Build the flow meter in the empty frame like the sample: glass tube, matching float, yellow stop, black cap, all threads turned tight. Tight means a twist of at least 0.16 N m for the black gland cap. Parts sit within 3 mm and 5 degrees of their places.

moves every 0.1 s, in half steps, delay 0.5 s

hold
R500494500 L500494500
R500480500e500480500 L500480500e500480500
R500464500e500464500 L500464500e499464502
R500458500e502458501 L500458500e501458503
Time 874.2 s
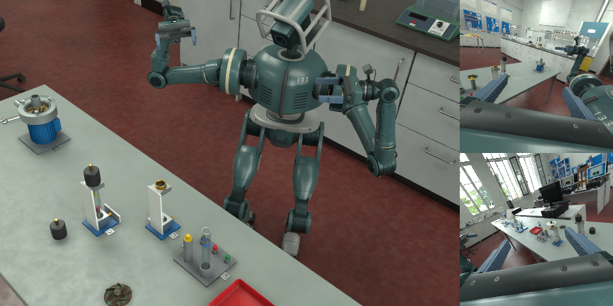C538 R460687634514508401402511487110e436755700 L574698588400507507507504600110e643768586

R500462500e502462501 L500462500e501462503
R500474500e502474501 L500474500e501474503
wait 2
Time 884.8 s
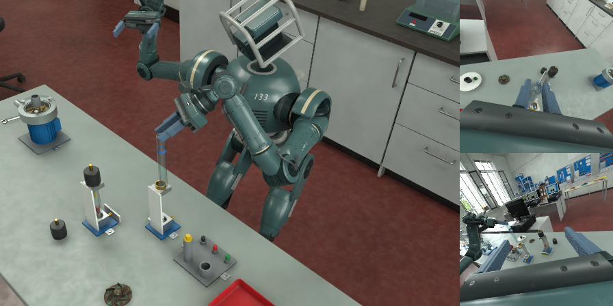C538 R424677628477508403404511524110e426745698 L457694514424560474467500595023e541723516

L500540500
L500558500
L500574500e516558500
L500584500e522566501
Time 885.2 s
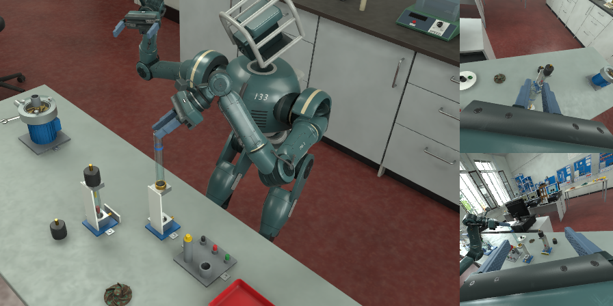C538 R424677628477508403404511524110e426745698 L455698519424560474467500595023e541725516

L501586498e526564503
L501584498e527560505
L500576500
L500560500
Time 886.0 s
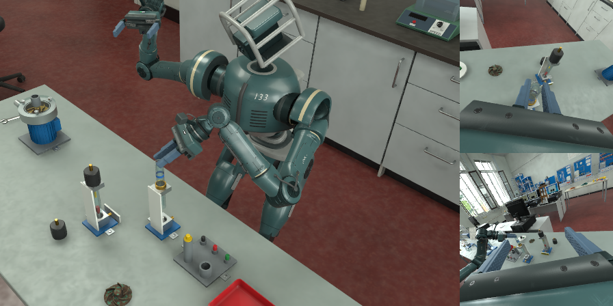C538 R424677628477508403404511524110e426745698 L455726519424559474468500595023e550748517

L499528497
L499514497
hold
hold
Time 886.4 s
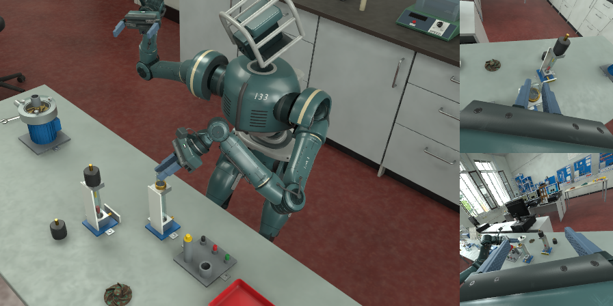C538 R424677628477508403404511524110e426745698 L455736519424559475468499595023e553753518

L499504497501498498513
hold
hold
hold
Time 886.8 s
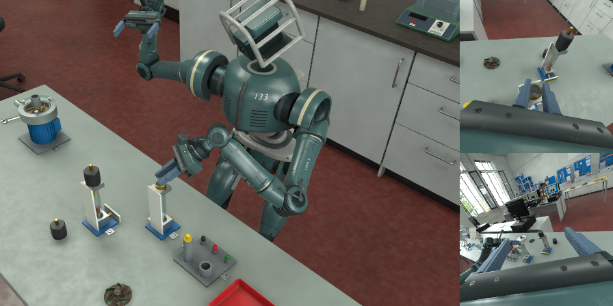C538 R424677628477507403404511524110e426745698 L455739519423559474468500595023e554755518

L503488499
L504472497
L521466486
L553476470499498502500
L577494455499496502500
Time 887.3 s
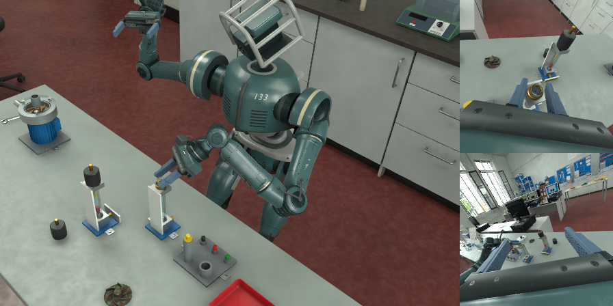C538 R424677628477508403404511524110e426745698 L455740519424560474467500594036e554755518

L586512451499496502500
L583530452500496500500
L581546453498494499500
L574558456e594538520
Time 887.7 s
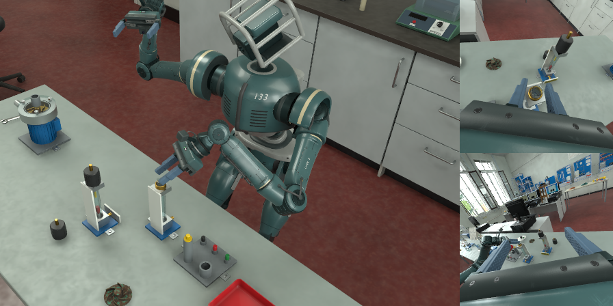C538 R423677628477508403404511524110e426745698 L458735517424560474467500594036e557752516

L567570461499496502500
L558580465499496502500
L550586471500494500500
L544586474500494500500
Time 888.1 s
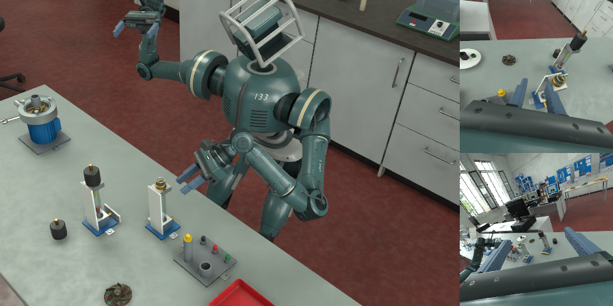C538 R424677628477508403404511524110e426745698 L476738506424559471464500593036e577757515

L536584476
L526572482500496500500
L515556490
L506532497
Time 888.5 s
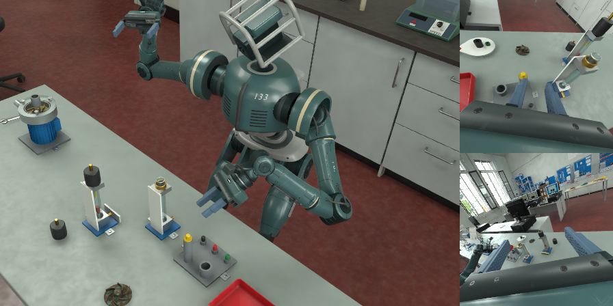C538 R424677628477508403404511524110e426745698 L490754498425558468461500592036e596765522

L502514501
L500502500
hold
hold
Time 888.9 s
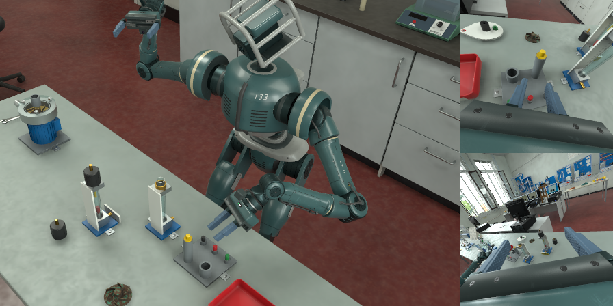C538 R424677628477508403404511524110e426745698 L497770494426558466458499591036e606768529

L497516501
L496532503
L499538502498500499500
L500532500
L500518500
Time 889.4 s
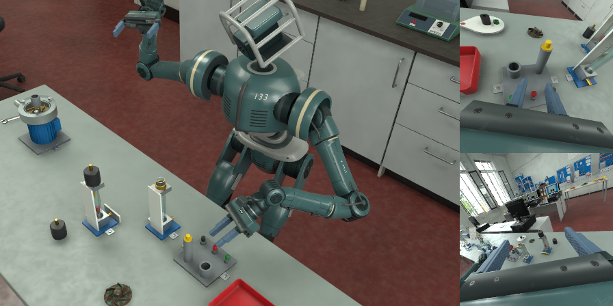C538 R424677628477508403404511524110e426745698 L497773494426558466458499591036e607769530

hold
hold
L500500500500500500464
hold
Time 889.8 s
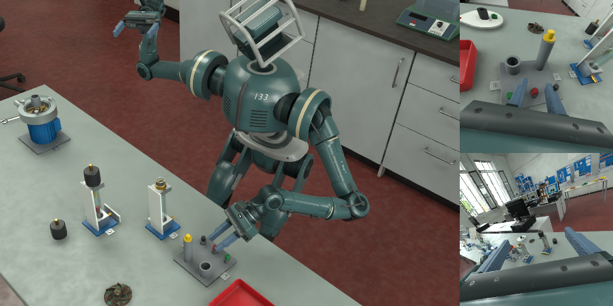C538 R424677628477508403404511524110e426745698 L497780494426558465458500591036e607771532

hold
hold
hold
hold
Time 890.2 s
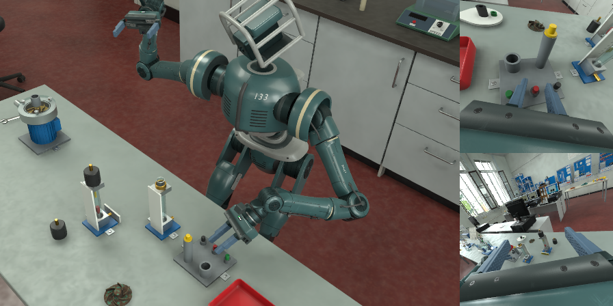C538 R424677628477508403404511524110e426745698 L497781494426558465458500591032e607771533

hold
hold
L500482500
L499464502
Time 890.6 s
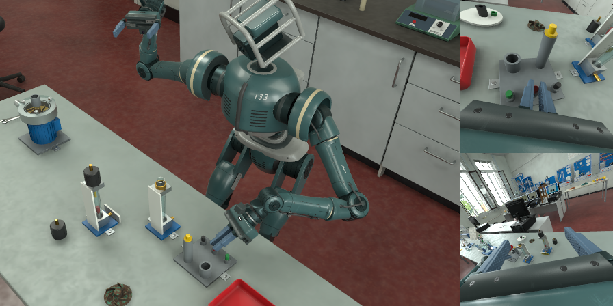C538 R424677628477508403404511524110e426745698 L497781494426558465458500591011e607771533

L496442503
L494430503500504500500
L492412507
L489400508500506500500
L480398512502506501500
L473400517502506501500
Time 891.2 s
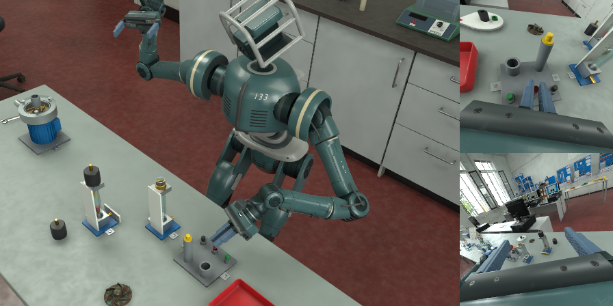C538 R424677628477508403404511524110e426745698 L497774494426558465458500591011e606770530

L460408524500506500500
L447416530500506500500
L433430539499506502500
L425446546499506502500
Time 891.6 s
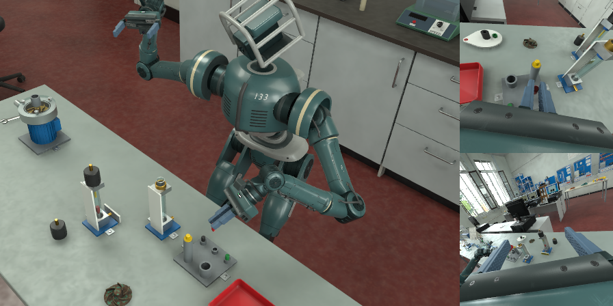C538 R424677628477508403404511524110e426745698 L494754496425558469462500592011e598763522

L416464550500506500500
L412478552500504500500
L413490550502504501500
L420498545502504501500
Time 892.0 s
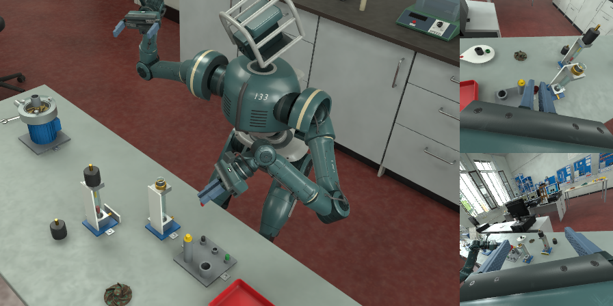C538 R424677628477508403404511524110e426745698 L483736502423558472466500594011e581755514

L440502535499504502500
L459502525499504502500
L480500512
hold
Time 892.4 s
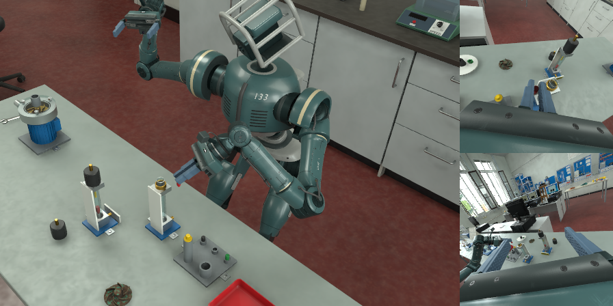C538 R424677628477508403404511524110e426745698 L465730514423558475469500595011e561750514

hold
hold
L502512501
L502524501501500498500
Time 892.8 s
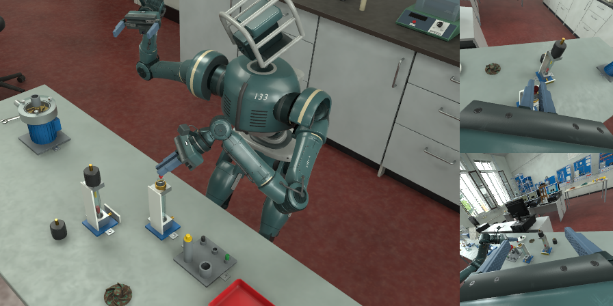C538 R424677628477508403404511524110e426745698 L455730519422557476471500596011e553749516

L501526498
L500522500500500500525
L500514500
L500504500
hold
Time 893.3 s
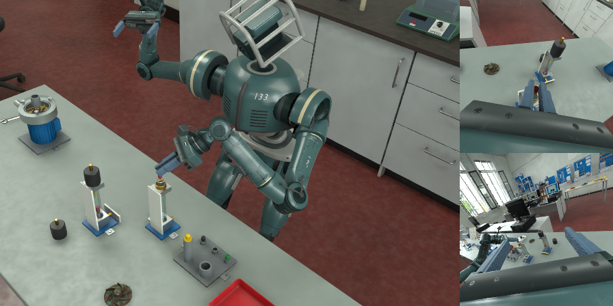C538 R424677628477508403404511524110e426745698 L455733519422558477471500596011e554750516

hold
hold
hold
hold
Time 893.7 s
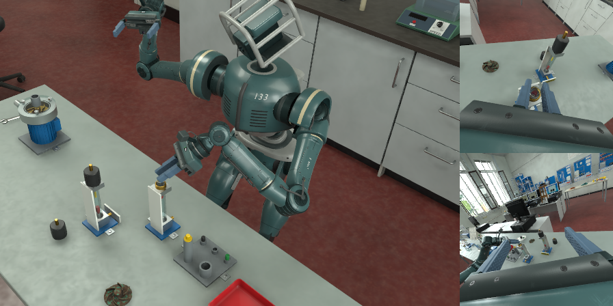C538 R424677628477508403404511524110e426745698 L455736519422558477471500596030e555752517

hold
hold
hold
hold
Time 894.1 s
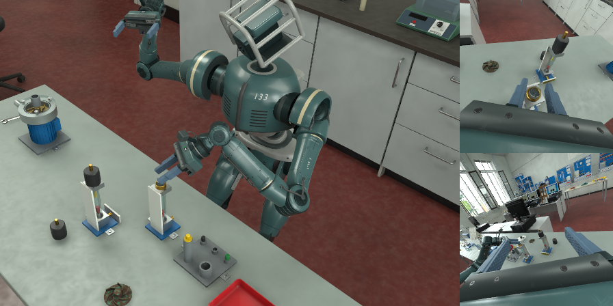C538 R424677628477508403404511524110e426745698 L455736519422558477471500596036e555752517

L502480496
L508464490500498500500
L527470463499496502500
L546492432499496502500e547506489
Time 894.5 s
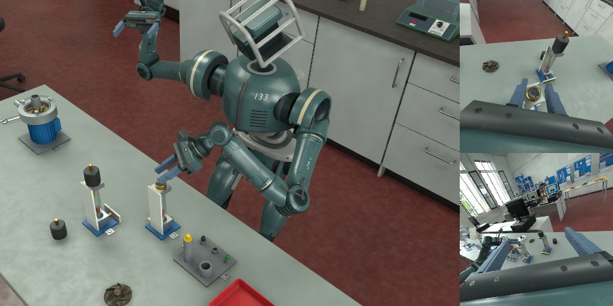C538 R424677628477508403404511524110e426745698 L455736519422558477471500596036e555752517

L558514415499496502500
L559530416499496502500
L557546422498496504500
L552558426498496504500
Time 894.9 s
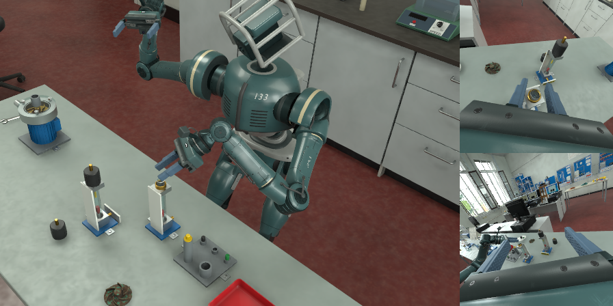C538 R423677628477507403404511524110e426745698 L458731516422557475470500595036e556749515

L542568436499496502500
L535572448499496502500
L522562469499496502500
L510546485
